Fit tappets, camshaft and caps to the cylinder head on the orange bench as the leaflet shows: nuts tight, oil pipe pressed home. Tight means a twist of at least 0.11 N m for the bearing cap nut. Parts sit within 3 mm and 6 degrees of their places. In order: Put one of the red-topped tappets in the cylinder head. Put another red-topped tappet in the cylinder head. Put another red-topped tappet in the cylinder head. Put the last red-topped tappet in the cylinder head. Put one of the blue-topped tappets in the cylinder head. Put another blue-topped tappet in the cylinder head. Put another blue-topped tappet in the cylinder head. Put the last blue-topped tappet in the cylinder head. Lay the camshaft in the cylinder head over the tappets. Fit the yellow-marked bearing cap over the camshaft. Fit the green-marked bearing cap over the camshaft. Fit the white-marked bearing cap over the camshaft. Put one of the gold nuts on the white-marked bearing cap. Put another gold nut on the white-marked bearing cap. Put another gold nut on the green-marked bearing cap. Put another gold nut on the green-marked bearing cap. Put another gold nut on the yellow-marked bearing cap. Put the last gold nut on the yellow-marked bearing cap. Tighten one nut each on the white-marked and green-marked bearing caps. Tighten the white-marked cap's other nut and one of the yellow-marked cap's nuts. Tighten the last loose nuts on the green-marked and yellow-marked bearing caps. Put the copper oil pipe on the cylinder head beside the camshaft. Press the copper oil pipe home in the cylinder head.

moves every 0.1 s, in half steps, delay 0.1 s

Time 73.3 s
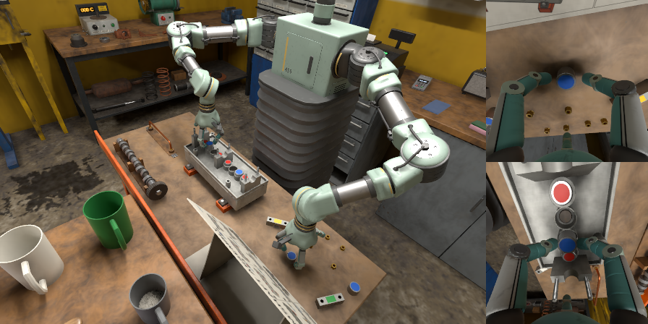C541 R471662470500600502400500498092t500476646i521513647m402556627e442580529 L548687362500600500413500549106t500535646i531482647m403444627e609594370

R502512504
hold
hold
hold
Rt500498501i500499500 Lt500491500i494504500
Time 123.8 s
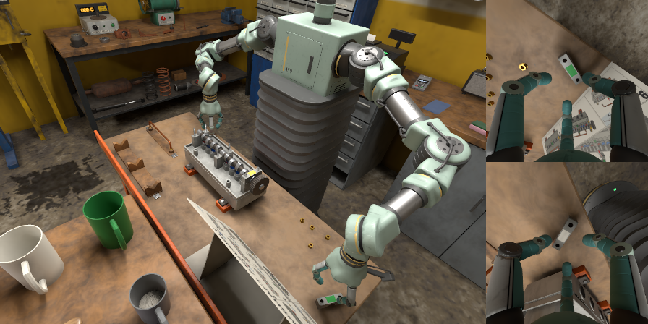C541 R470676515500600500593500464056t500464647i532518647m469518647e462614585 L568675329500600501520501402055t500536647i531482647m469482646e620595372

hold
hold
L499498504500500500500
hold
L497506503
L497520503
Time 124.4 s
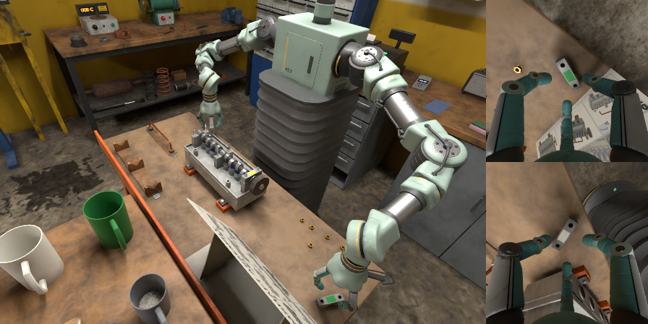C541 R470676515500600500593500464056t500464647i532518647m469518647e462614585 L568676329500600500522500402055t500536647i531482647m469482646e619595372

L497536503
L499544504
L500544503
L500536503
L500526503
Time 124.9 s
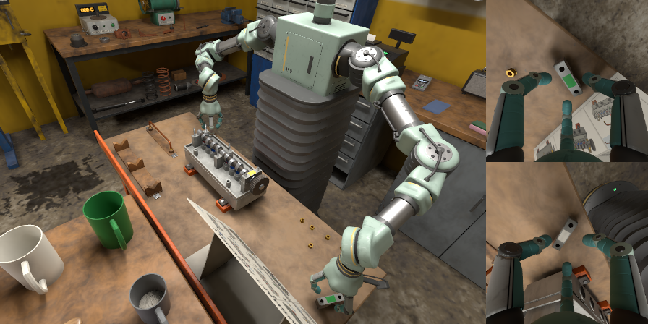C541 R470676515500600500593500464056t500464647i532518647m469518647e462614585 L568685329500600500522500402055t500536647i531482647m469482646e616600372

hold
hold
hold
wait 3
L499496504
hold
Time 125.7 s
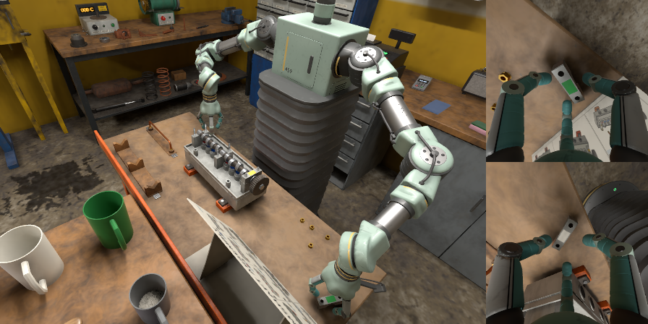C541 R470676515500600500593500464056t500464647i532518647m469518647e462614585 L568687329500600500522500402055t500536647i531482647m469482646e616601373

hold
hold
Lt500491501i495503501m506503501
Lt500492501i496502502m504502502
Lt500491500i496503501m504502501
Lt500491499i494503500m505503500
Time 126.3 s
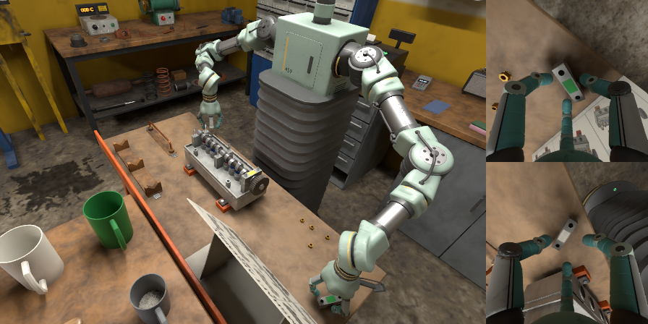C541 R470676515500600500593500464056t500464647i532518647m469518647e462614585 L567687329500600500522500402046t500529648i528484648m472484648e616601373

Li493504499m506504500
Li493504500m506503500
Li493504499m507504499
Li493504499m507504499
Lt500498500i492505498m507505499
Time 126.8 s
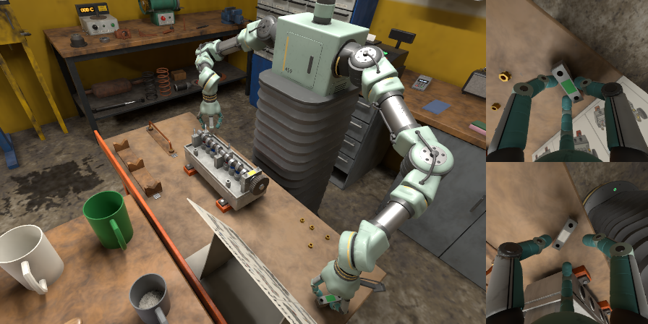C541 R470676515500600500593500464056t500464647i532518647m469518647e462614585 L567687329500600500522500402029t500522647i519488648m480488648e616601373

Lt500497499i492506497m507505498
Lt500496499i493507496m507506497
Lt500494498i496507497m506506497
Lt500492497i500506498m504506497
hold
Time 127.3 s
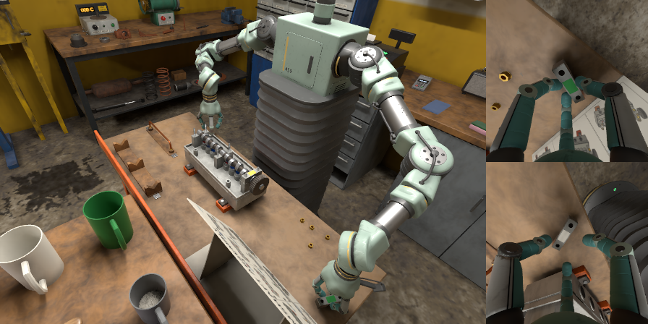C541 R470676515500600500593500464056t500464647i532518647m469518647e462614585 L567687329500600500522500402020t500523648i513491646m486491646e616601373

R500506503 L500484503
R500522503500504500500 L500460503
R499538504 L497422507
R499548504499504502500 L493386515
R501546506 L481362533500498500500
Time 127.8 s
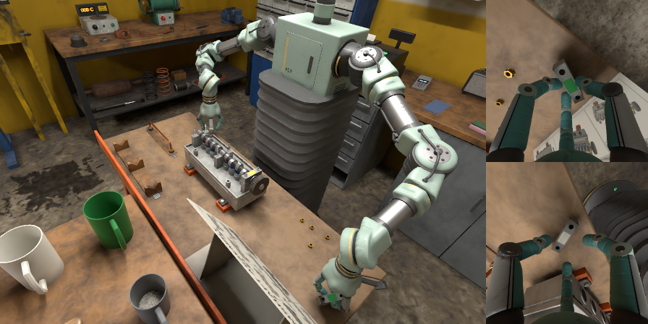C541 R470680515500600501593500462056t500464647i532518647m469518647e463617585 L567680329500600500522500402020t500523648i514492646m487491646e619596372

R502540504499502502500 L469354552500496500500
R500526503 L451364576500492500500
R500514503 L437382598498490499500
L423408615498488499500
L416432627501486498500
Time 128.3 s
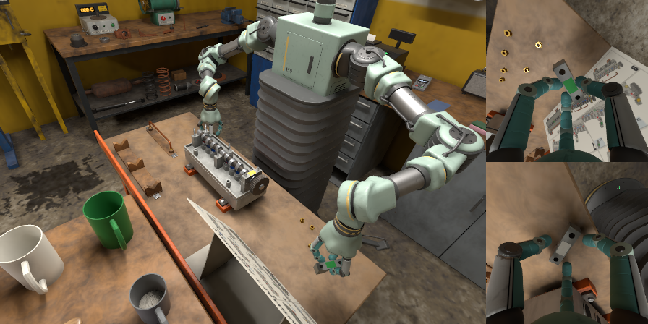C541 R470687516500600500592500461056t500464647i532518647m469518647e465619586 L558653343500600499526499403020t500523648i514492646m487491646e622585371

L412450635501484498500e439494487
L410460638501484498500
L409464639500484500500
L409466639500486500500
L410468641500486500500
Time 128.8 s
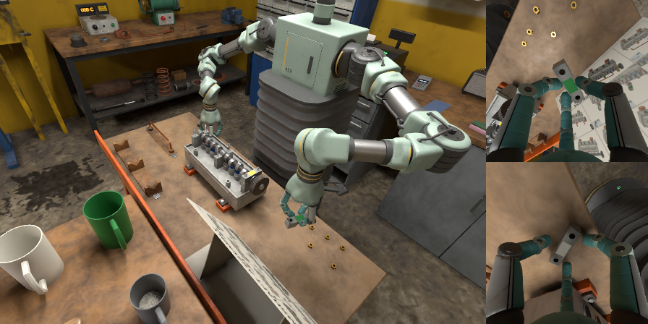C541 R469687516500600500592500461056t500464647i532518647m469518647e465619586 L539643371501600499537499407020t500523648i514492646m487491646e607585368

L409468639500484500500
L409468639500484500500
L409468639500484500500
L410468641500484500500
L410468641500484500500
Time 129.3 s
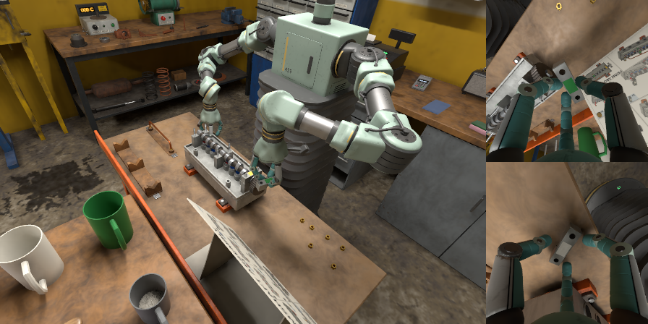C541 R469687516500600500592500461056t500464647i532518647m469518647e465619586 L519637400501600499547498412020t500523648i514492646m487491646e578587371

L411468639500484500500
L410468638500486500500
L410474638500486500500
L410482638500486500500e361488593
L415502632500486500500e377494596
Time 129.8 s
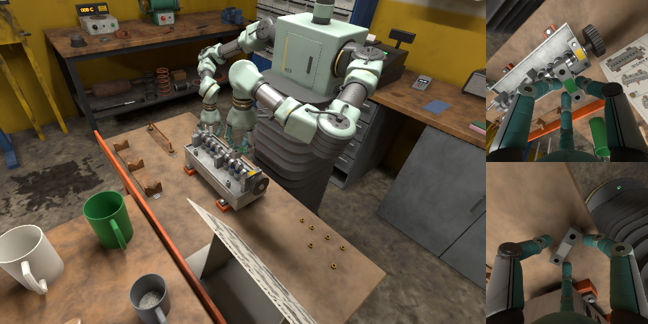C541 R469687516500600500592500461056t500464647i532518647m469518647e465619586 L500631429502600498556498417020t500523648i514492646m487491646e546586386

L426526618499486502500
L447548588499490502500
L471554551
L489546520
L500528503
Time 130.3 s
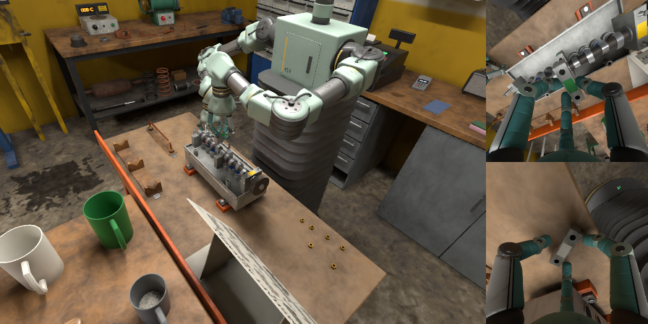C541 R469687516500600500592500461056t500464647i532518647m469518647e465619585 L486638450503600498562496422020t500523648i514492646m487491646e532590400

hold
L504502498
hold
hold
hold
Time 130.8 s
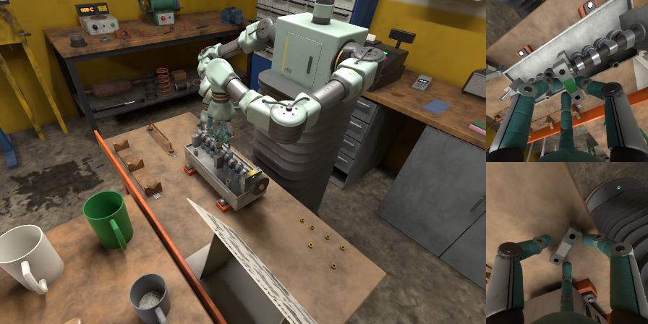C541 R469687516500600500592500461056t500464647i532518647m469518647e465619586 L486641449502600498562497422020t500523648i514492646m487491646e533592400

hold
L507498498
hold
hold
hold
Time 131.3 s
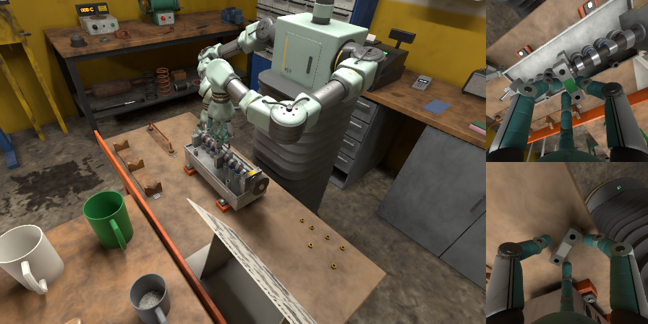C541 R469687516500600500592500461056t500464647i532518647m469518647e465619586 L487641449502600498562497422020t500523648i514492646m487491646e533592400

Rt500507500i493496500m507496500 L503496500
Rt500508501i496498501m505497501
Rt500508501i495498501m505497501
Rt500509500i495497501m506497500
Rt500507499i494497500m507496499
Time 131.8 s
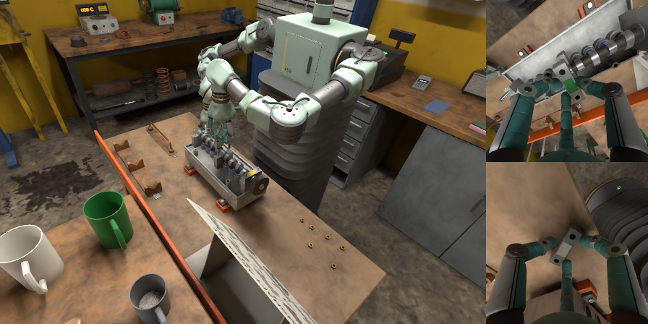C541 R469687516500600500592500461041t500474647i526515648m475514648e465619586 L487641449502600498562497422020t500523648i514492646m487491646e533592400

Ri493496499m507496499
Ri493496499m506496499
Rt500502500m506496499
Rt500503500i494496499m506496499
Rt500505500i493495498m506496499
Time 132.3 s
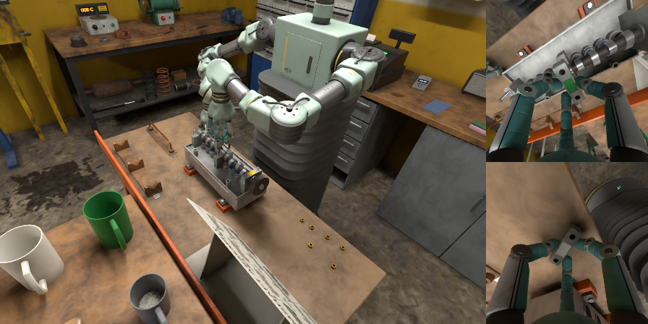C541 R469687516500600500592500461026t500478647i518511647m483510647e465619586 L487641449502600498562497422020t500523648i514492646m487491646e533592400

Rt500506498i493494497m506495498
Rt500507497i494493497m504495498
Rt500508496i497493497m502495498
Rt500509495i499493497m499496498
L503500500498498496500
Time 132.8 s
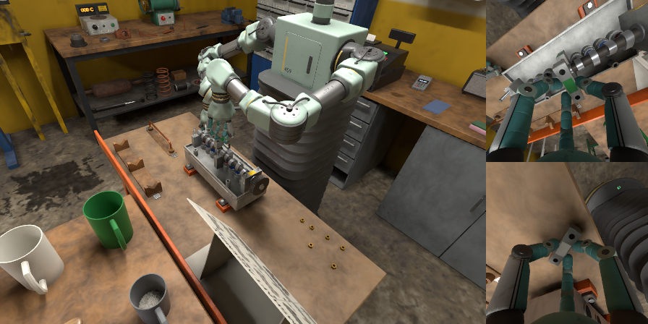C541 R469687516500600500592500461021t500478647i514509646m486509646e465619586 L487641449502600498562497422020t500523648i514492646m487491646e533592400

L502506501492494491500
L500512500490494490500
L499514502492494491500
L502516501
L504518501
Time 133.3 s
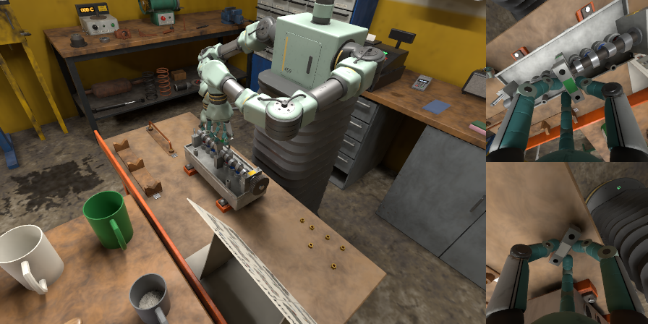C541 R469687516500600500592500461022t500478646i514509645m485510646e465619586 L486644449508599493565490424020t500523648i514492646m487491646e530591403

L506524499
L504528498
L504532498
L503534500t500497499i503498502m495499502
L503528500t500495498i505496502m491499502
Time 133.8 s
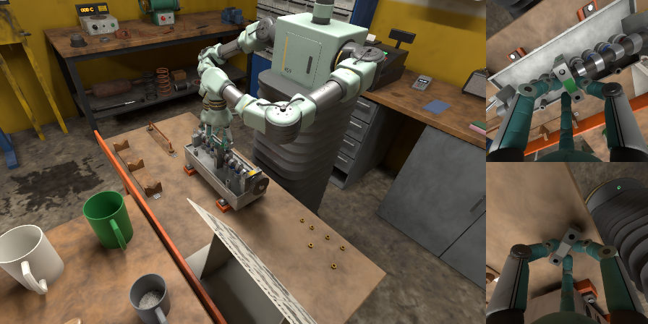C541 R469687516500600500592500461022t500478646i514509645m485510646e465620586 L486650449509599493565489425021t500523648i515491646m487491646e531595403

L503516500t500493497i507496503m490500502
Lt500492496i507498502m490501501
Lt500492496i502500500m494504500
Lt500492496i497502499m500506499
hold
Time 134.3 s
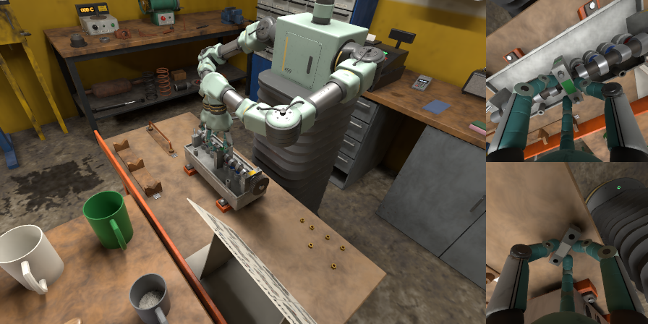C541 R469687516500600500592500461022t500478646i514509645m485510646e465619586 L486653449509599493565489425030t500520646i521488648m477488648e531597403

Lt500509500i505497500m498499500
Lt500507499m495497500
Lt500507499i507497500m494496500
Lt500505500m497498500
Lt500503501i501499499m500499499
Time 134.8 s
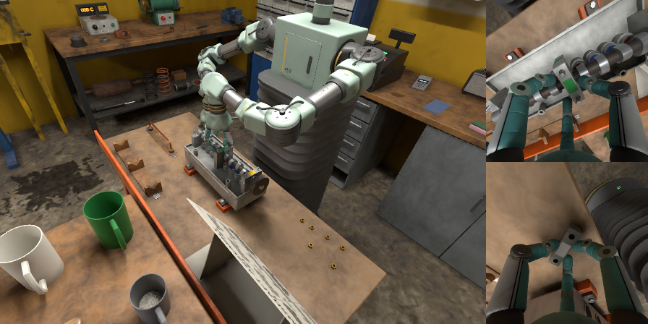C541 R469687516500600500592500461022t500478646i514509645m485510646e465619586 L486653449508599493565490425043t500529645i526485648m473485648e531597404

hold
Lt500500501
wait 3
R503474500 L504480501
R503446497 L507458498
R501408493500502500500 L520434488502506501500
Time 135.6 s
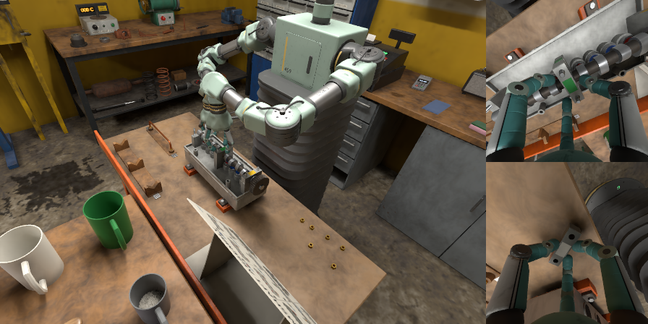C541 R469684516500600500592500461022t500478646i514509645m485510646e464618586 L486650449508599493565490425044t500530646i526485647m474485647e531595403

R500382484500506500500 L538424474503514503500
R498362470500512500500 L569436453508528506500
R496354453500518500500 L595458436511538509500
R494358431500526500500e436446410 L607486427511542509500
R490368410500532500500e432434386 L601506432509538508500
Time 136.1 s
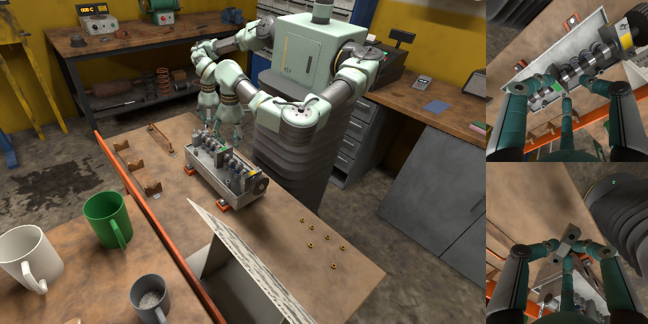C541 R468658509500600499588500453022t500478646i514509645m485510646e455609577 L500639440503600497549496413044t500530646i526485647m474485647e544589388

R487384392502540501500e432422371 L572526452506528505500
R482398383502544501500e444422362 L543536473503516503500
R480424381502546501500e458430367 L518530491502508501500
R481450390500544500500e476454380
R489488422499530502500
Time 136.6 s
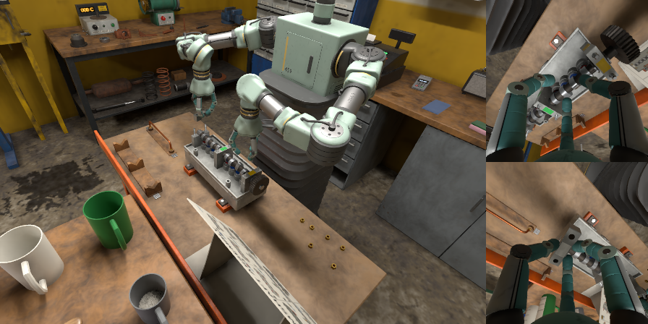C541 R464638485499600501570501428022t500478646i514509645m485510646e444594550 L509645433500600500537500407044t500530646i526485647m474485647e555593382

R497514456499518502500
R501522486
R503516497
hold
hold
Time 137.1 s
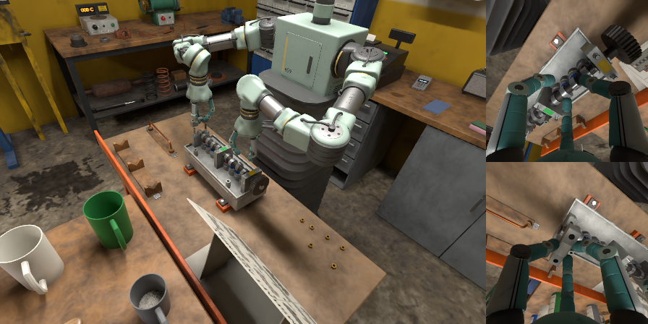C541 R463641480499600501564501423022t500478646i514509645m485510646e444596545 L509645434500600500537500407044t500530646i526485647m474485647e555593382

hold
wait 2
Li501500500
Lt500507503i507496502m493496502
Lt500524505i521488504m479488504
Lt500538503i535480502m465480502
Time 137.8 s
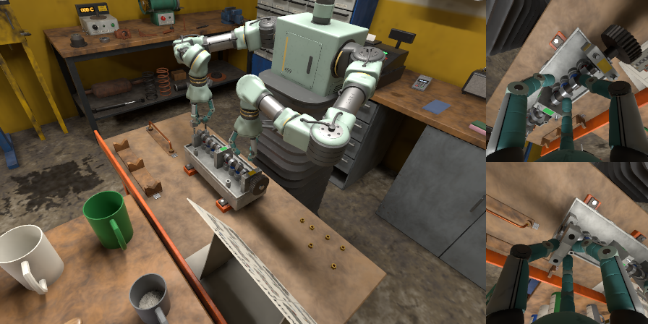C541 R463641479499600500564501423022t500478646i514509645m485510646e444596545 L509645433500600500537500407052t500534648i529483648m471483648e555593382

Lt500541498i537479498m463479498
Lt500529495i526485495m474485495
hold
Li505497498m495497498
hold
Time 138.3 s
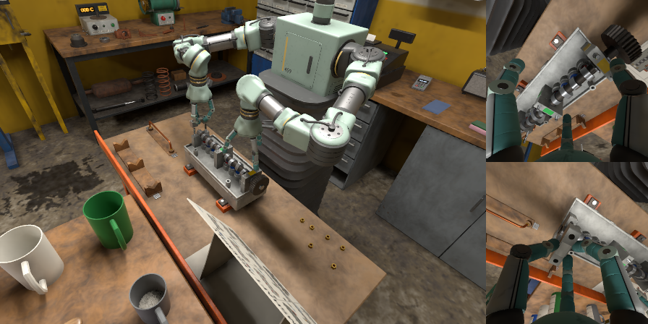C541 R463641479499600500564501423022t500478646i514509645m485510646e444596545 L509645433500600500537500407142t500581647i570460647m430460647e555593382

hold
R504506498502502501500 L512482494500502500500t500494500i496502500m504502500
R504514498502504501500e501502493 L524468486500508500500t500487500i490506500m511506500
R506518499502504501500e501500493 L548460469500518500500t500488500i490506500m510506500
R504516501e500500500 L572466452500528500500t500491500i491505500m509505500
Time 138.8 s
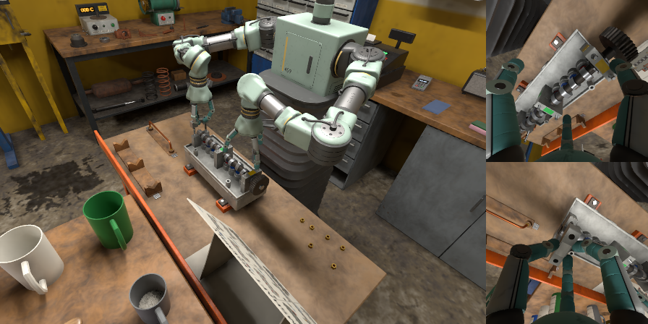C541 R463643479498600501563502422022t500478646i514509645m485510646e444596544 L511642432500600500535500406130t500572647i564463647m437463647e558590379

R504516501e501502498 L594480437500538500500t500494500i491505500m510506500
R504518501 L606492429500542500500t500496500i491505500m510506500
R503524500 L614506425500546500500t500495500i491505500m510506500
R503528500 L615514423500546500500t500494500i491505500m510506500
R502532501 L614526425500546500500t500492500i491506500m510506500
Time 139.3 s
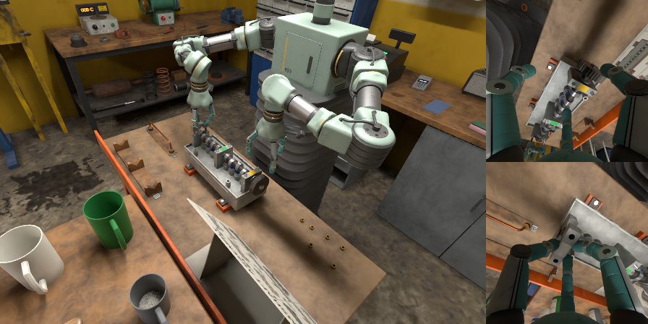C541 R464648479498600501562502422022t500478646i514509645m485510646e444598545 L530640418500600500508500400102t500563647i550471647m451472647e585585369

R502530501 L610538427501544498500t500492499i491506499m510506499
R503522503 L604554432501542498500t500492500i490506498m510506495
L596570438500538500500t500492500i490506493m510506490
L582588446498534499500t500492500i490506490m511506487
L569602455498528499500t500489496i489506489m510506491
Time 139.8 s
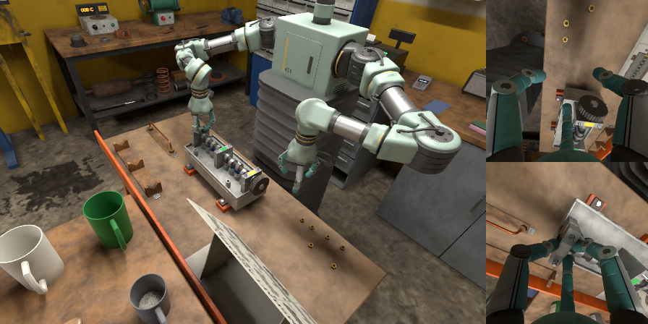C541 R464653479498600501562502422022t500478646i514509645m485510646e445601545 L552651403500600501477501403069t500550647i535480643m467481640e616586369

L553614466498522499500t500488492i490506492m510505495
L537618476499516502500t500488490i490505496m509505499
L523616488t500487490i492504498m505503499
L512604494t500490493m503502499
L506584499t500493497m501501500
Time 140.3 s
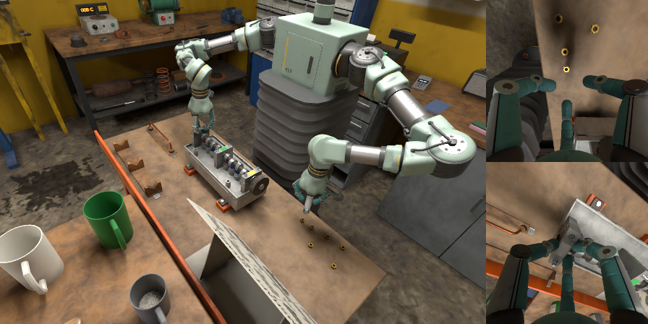C541 R464653479498600501562502422022t500478646i514509645m485510646e445601545 L562675397500600500464500407036t500531635i521488633m480488633e624595373

L503560503t500495499i499501500
L502534504500500500500t500496500
L500514503t500503501m501501499
Lt500497500m501500500
hold
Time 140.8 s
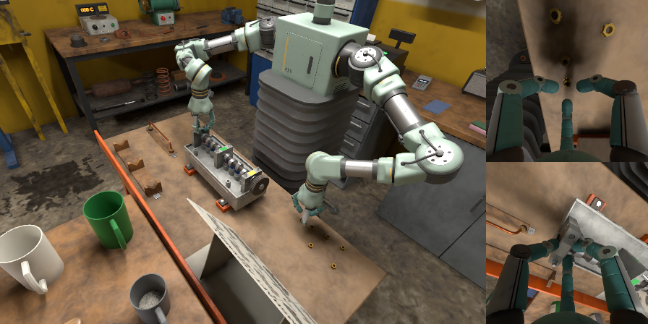C541 R464653479498600501562502422022t500478646i514509645m485510646e445601545 L562686397500600500464500407031t500526633i519489633m481489632e622599373

hold
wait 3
R499498504 L499496504
hold
hold
hold
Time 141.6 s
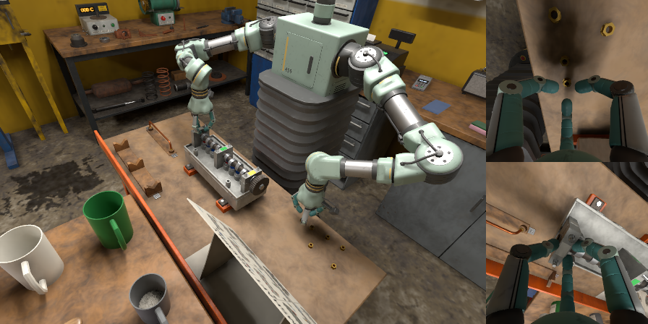C541 R464653479498600501562502422022t500478646i514509645m485510646e445601546 L562685397500600500464500407028t500522633i519489633m481489633e622599373

L500498503
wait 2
Rt500492499i504502499m496502499
Rt500494498
Rt500494498i504503499m496503499
Rt500495500i504502499m495503499
Rt500497502i507504501m493504501
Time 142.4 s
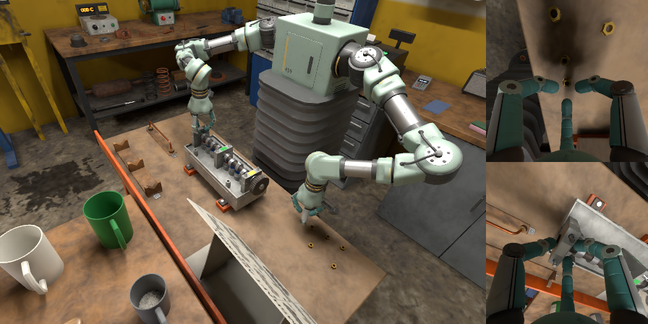C541 R464653479498600501562502422032t500471644i518511644m482512644e445601546 L562686397500600500464500407028t500522633i519489633m481489633e622599373

Rt500499502i508504502m493503502
hold
hold
Ri501500501
hold
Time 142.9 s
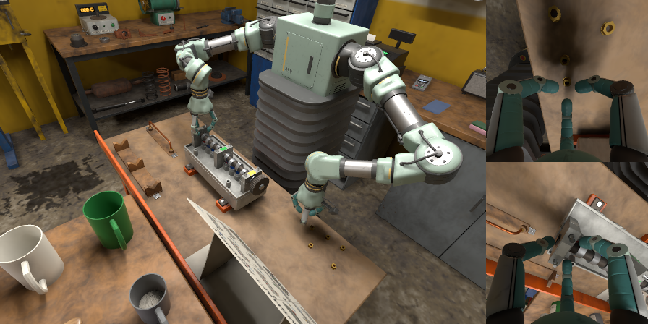C541 R463653479498600501562502422044t500469646i526515646m474515646e445601546 L562686397500600500464500407028t500522633i519489633m481489633e622599373

hold
R500474503 L499512504500496500500
R499450507 L498526506498492499500
R487420526 L498538506498492499500
R471410551 L501540506
R450428588 L502534504499496502500
R433458618 L502526504
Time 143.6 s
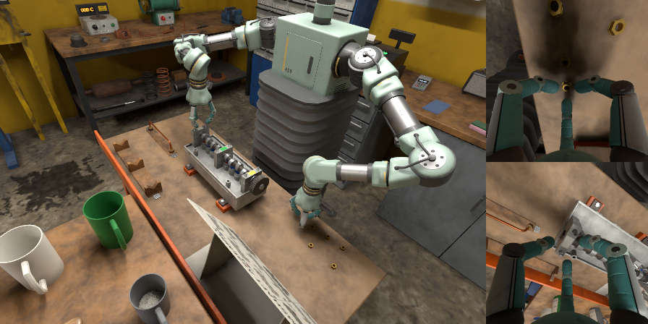C541 R461641484498600501562502422044t500469646i526515647m474515646e443591553 L561692397501600500467500405028t500522633i519489633m481489633e620603374

R424490639498500499500 L500514503
R418506647 L500506503500500500500
R418514647500500497500 L500502503m499500500
R419516643
R422516635500502497500
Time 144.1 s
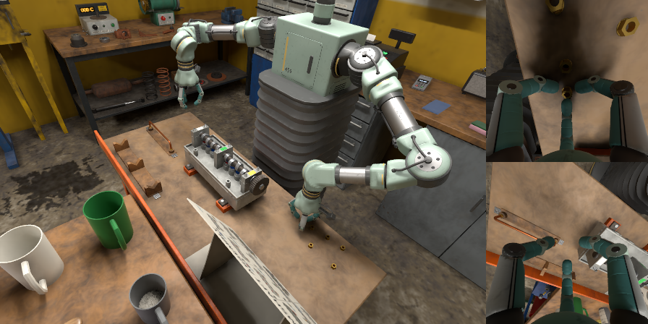C541 R444640513499600500562501422044t500469646i526515647m474515646e452586585 L561694398500600500468500405027t500522632i519489632m482489632e620604375

R427516626
R442518605 Lm499500501
R459518577 Lt500501501
R478514544 Li500499501
hold
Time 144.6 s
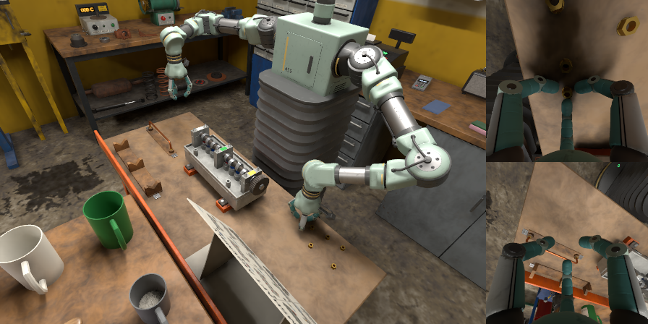C541 R431644535501600500562500421044t500469646i526515647m474515646e461582600 L561695398500600500468500405027t500521632i519489632m482489632e620604375

R499500504
Lm498499502
Lt500502501
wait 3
R503498497
Lm497499502
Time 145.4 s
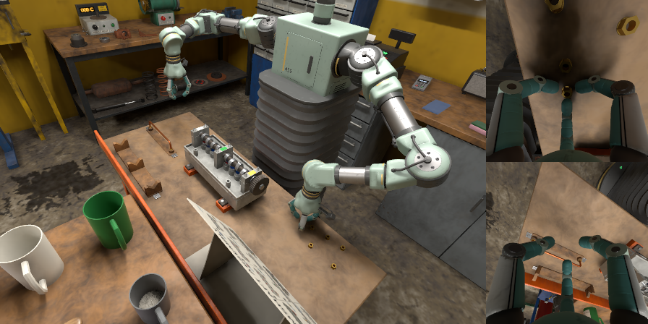C541 R430644537500600500562500421044t500469646i526515647m474515646e461582600 L561694398500600500468500405027t500522632i519489632m482489632e620604375

hold
R503496500 Li500499501
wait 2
Lt500495501i496502501m503502501
Lt500495500i496502500m504502500
Lt500495500i496503500m504503500
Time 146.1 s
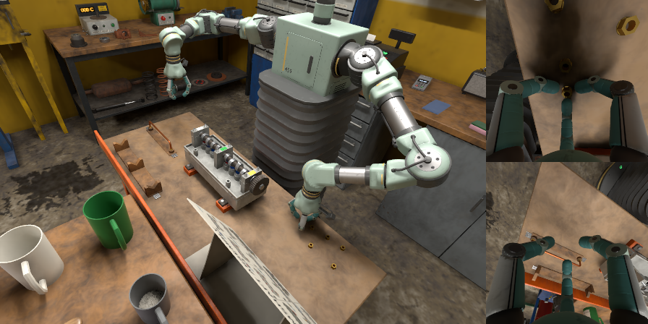C541 R430644536500600500562500421044t500469646i526515647m474515646e461582600 L561694398500600500468500405022t500519633i516490633m483490633e620604375

Lt500496500i496503500m504503500
Lt500497500i496503500m504502500
Lt500497500i496502500m504502500
Lt500496500i496502500m504502500
Lt500501500i499500500m500500501
